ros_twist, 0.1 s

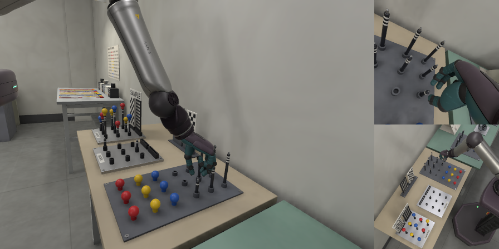R 624 -103 918, 0 0 -100, 98 -19 0, 19, tips 15 30 125, 24 64 126, 6 64 125, -10 40 66, -21 39 59. Base. Camera 369 -553 1208, 40 87 -27, 91 -40 8

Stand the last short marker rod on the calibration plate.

twist: {linear: {x: 0.000, y: 0.000, z: 0.000}, angular: {x: 0.00, y: 0.00, z: 0.00}}
gripper: {position: 0.018}
thumb: {thumb_x: 0.000, thumb_y: 0.000, thumb_z: 0.000}
index: {index_x: 0.000, index_y: 0.000, index_z: 0.000}
middle: {middle_x: 0.000, middle_y: 0.000, middle_z: 0.000}
ring: {ring_x: 0.000, ring_y: 0.000, ring_z: 0.000}
little: {little_x: 0.000, little_y: 0.000, little_z: 0.000}
cmd_vel: {linear: {x: 0.000, y: 0.000}, angular: {z: 0.00}}
